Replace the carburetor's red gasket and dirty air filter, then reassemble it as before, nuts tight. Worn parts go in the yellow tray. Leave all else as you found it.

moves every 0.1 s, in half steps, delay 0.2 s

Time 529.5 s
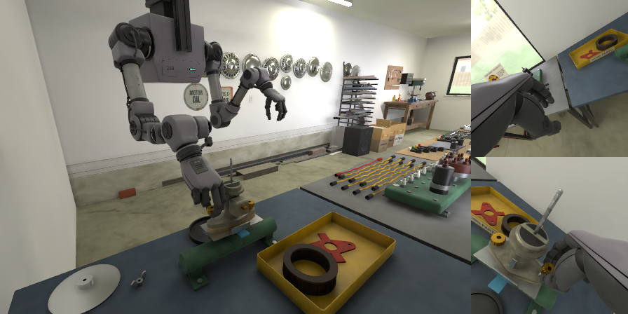C517 R485573379505600504563500423018t515529624i522561625m505562625r488543555l472540551e417534458 L547533522500600500424500565036t515479625i523428626m505427626r489460566l473462559e479541566

R498510501
R500510500
R500510500
R500508500
R500508500
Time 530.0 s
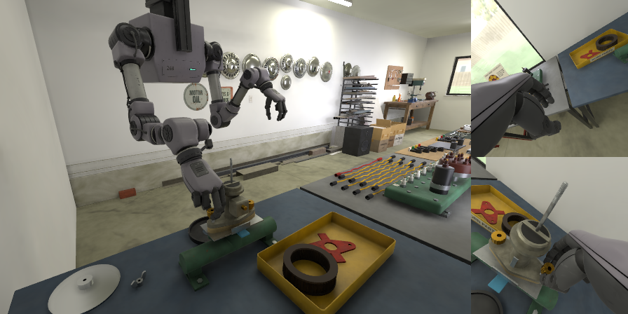C517 R485575379505600504563500423018t515529624i522561625m505562625r488543555l472540551e417534459 L547533522500600500424500565036t515479625i523428626m505427626r489460566l473462559e479541566

R500510500
R500508500
R500500500
hold
hold
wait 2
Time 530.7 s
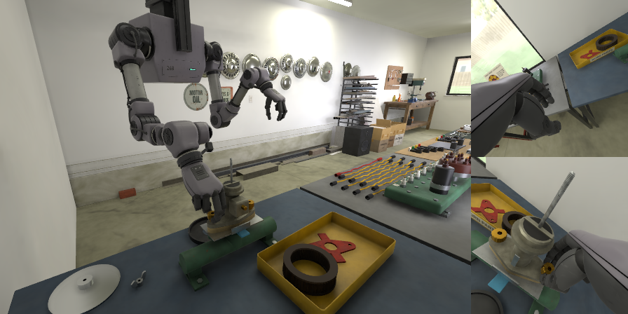C517 R485576379505600503563500423020t515527625i522562625m505562625r488543555l472540551e417534459 L547533522500600500424500565036t515479625i523428626m505427626r489460566l473462559e479541566

hold
Rt502520494i499491497
Rt501510498i500496499m500495498
Rt500499500i500501500m500499500
Rm500501500
hold
Rt500500499i500501500m500501500
Rt500499500i500501500m500502500
Rt500495500i501506500m500506500r500500501l500500501
Rt500492500i501510500m500510500r500499505l500499504
Rt500490500i501512500m500512500
Rt500490500i501512500m500511500r500499505l500499504
Rt500490500i501511500m500511500r500499505l500499504
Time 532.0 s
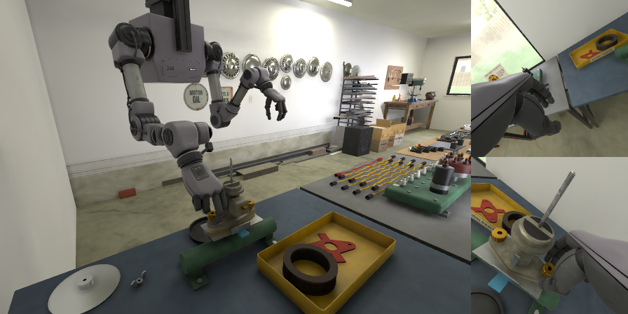C517 R485577379505600504563500423036t515520624i523571625m505571625r488542558l472540553e417534459 L547533522500600500424500565036t515479625i523428626m505427626r489460566l473462559e479541566

Ri501508500r500499505l500499504
Rr500499504l500499503
Rt500499500l500499502
hold
hold
R503500492506500492500
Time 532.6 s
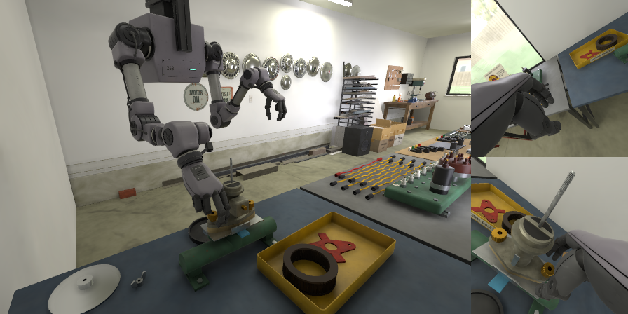C517 R485576379505600504563500423060t515509624i524584625m505584625r489540566l473538559e417534459 L547533522500600500424500565036t515479625i523428626m505427626r489460566l473462559e479541566

R510502484517500480500
R512500477517500480500
R511500480
R522500489
R534502497
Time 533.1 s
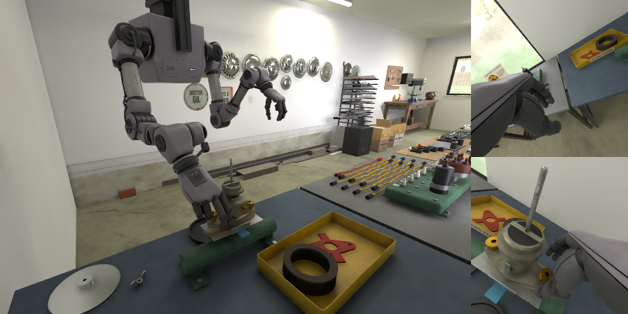C517 R487577376515598513563500423060t515509624i524584625m505584625r489540566l473537559e415532454 L546533522500600500424500565036t515479625i523428626m505427626r489460566l473462559e479541566

R538500489
R532498473t501506500
R511496461t500508500
R488496458t498509500
R465500469t496507500
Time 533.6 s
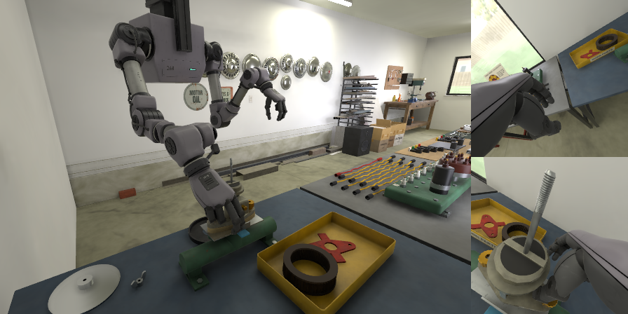C517 R495577372516598513563500422065t518505624i524584625m505584625r489540566l473537559e423528450 L547533523500600500424500565036t515479625i523428626m505427626r489460566l473462559e479541566

R455504491t494502500
R459506517t495498500
R473506536t496494500
R494506542t498491501
R518506540t501489501
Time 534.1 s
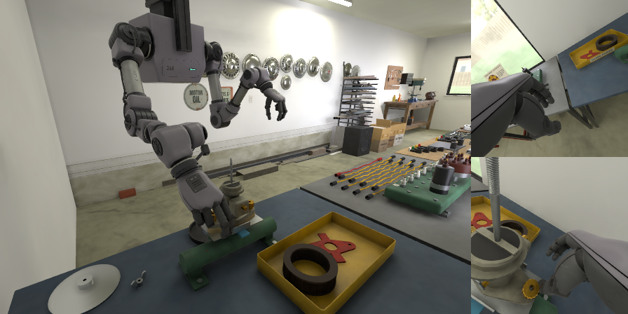C517 R488576369515598512563500422051t513518624i524584625m505584625r489540566l473537559e418528447 L547533522500600500424500565036t515479625i523428626m505427626r489460566l473462559e479541566

R538504526t505490501
R546502505t509496500
R536498480t509503501
R517496462t506508501
R493498458t502510500
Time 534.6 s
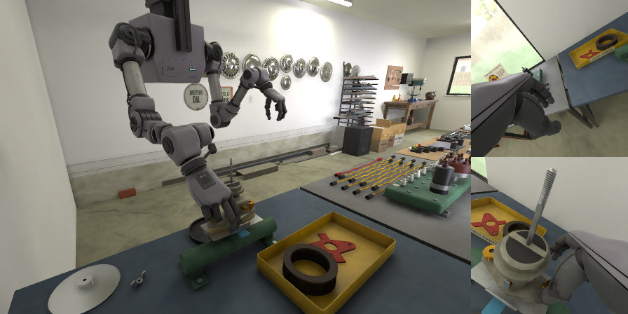C517 R494577374515598513563501423070t514500624i524584625m505584625r489540566l473537559e421529451 L547533523500600500424500565036t515479625i523428626m505427626r489460566l473462559e479541566

R470498465t497511500
R456502488t495506500
R452504512t493501500
R471508533t493495500
R491508545t495489500
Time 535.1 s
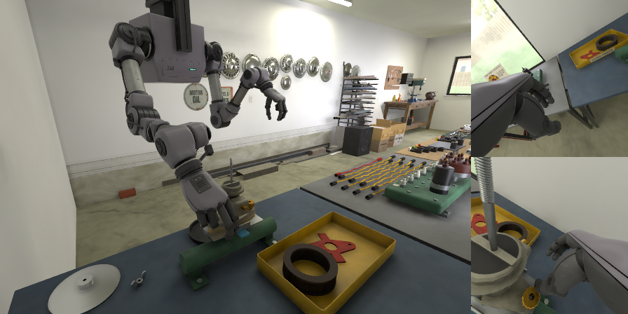C517 R490576367516598512563500422051t519518624i524584625m505584625r489540566l473537559e421526446 L547533522500600500424500565036t515479625i523428626m505427626r489460566l473462559e479541566

R515506542t499487500
R535506531t504485501
R544506512t508491501
R541502483t510500501
R520496465t507505501
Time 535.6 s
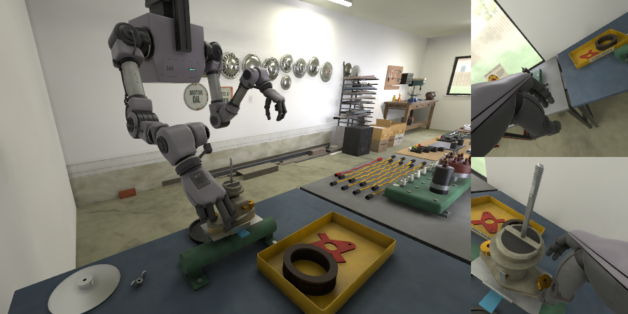C517 R491577375515598513564501423068t509502623i524584625m505584625r489540566l473537559e418530452 L546534523500600500424500565036t515479625i523428626m505427626r489460566l473462559e479541566

R496496456t503508500
R473498465t499509500
R457500481t496507500
R454504508t494501500
R464508531t492496500
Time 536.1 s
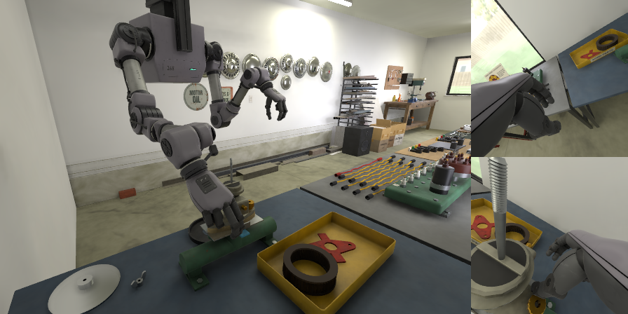C517 R493576367516598513563500422057t523512624i524584625m505584625r489540566l473537559e423526446 L547533522500600500424500565036t515479625i523428626m505427626r489460566l473462559e479541566

R485508544t492489501
R508510546t495483501
R530510535t500481501
R545510519t506483501
R543504495t510493501
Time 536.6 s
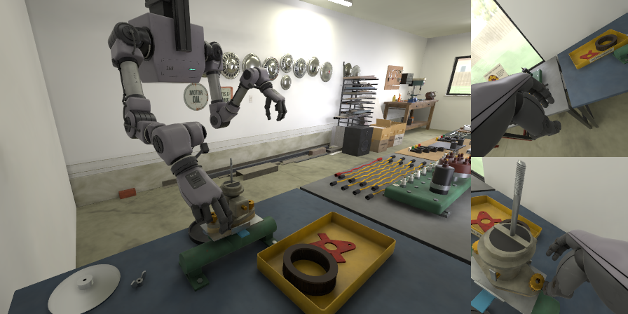C517 R488576372515598512563500423056t504514623i524584625m505584625r489540566l473537559e416530450 L546534522500600500424500565036t515479625i523428626m505427626r489460566l473462559e479541566

R528498468t511502501
R502496456t507507501
R476496460t501510501
R459498477t497511500
R450504500t494506500
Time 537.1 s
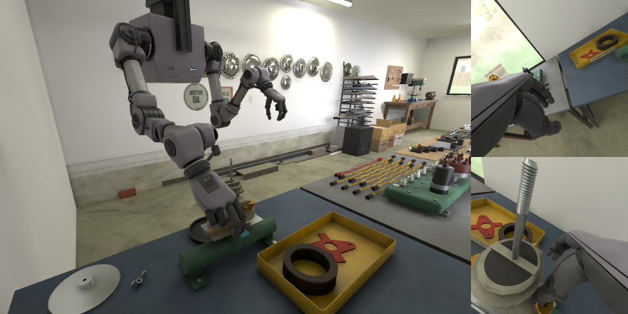C517 R495577370516598513563500422069t524501624i524584625m505584625r489540566l473537559e424526448 L547533523500600500424500565036t515479625i523428626m505427626r489460566l473462559e479541566

R460508527t493498500
R480510544t491490500
R502510546t489481501
R520512538t491472502
R531512524t496465502
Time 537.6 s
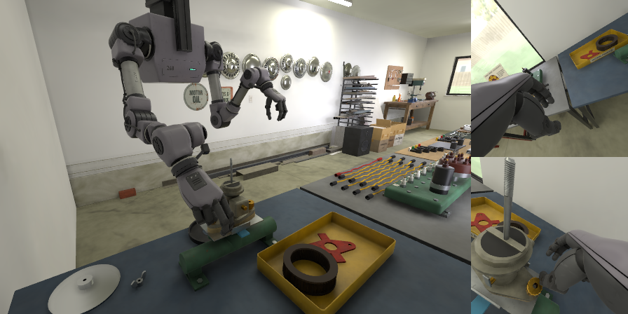C517 R488576371516598511563499422037t517533621i524584625m505584625r489540566l473537559e417529449 L547533522500600500424500565036t515479625i523428626m505427626r489460566l473462559e479541566

R530514504t499461501
R511516485t500463499
R491514471t499471497
R470510471
R453508482t493487497
